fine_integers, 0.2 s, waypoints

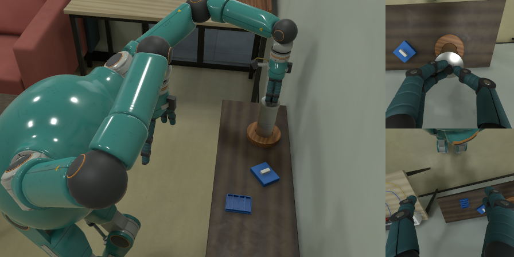R 303 -31 296, 0 0 -100, 0 100 0, 126, tips 0 -75 146, 12 74 147, -12 74 147. L 530 394 177, 0 0 -100, -10 99 0, 8, tips 0 14 144, 12 -11 145, -12 -11 145. Base. Camera 582 -670 950, -21 71 -67, 95 31 3
30310,-3079,29590,2,-31406,-5,12610,0,-7488,14559,1151,7362,14675,-1152,7362,14675,52995,39428,17701,-1640,31354,-22,843,0,1415,14412,1152,-1132,14513,-1152,-1144,14521,0,0,0

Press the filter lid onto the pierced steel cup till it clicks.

30260,-3087,29647,11,-31415,-6,12610,0,-7487,14560,1152,7360,14675,-1151,7360,14675,52924,39390,18186,-1628,31348,-10,916,0,1457,14403,1151,-1250,14495,-1152,-1265,14503,-6,0,2
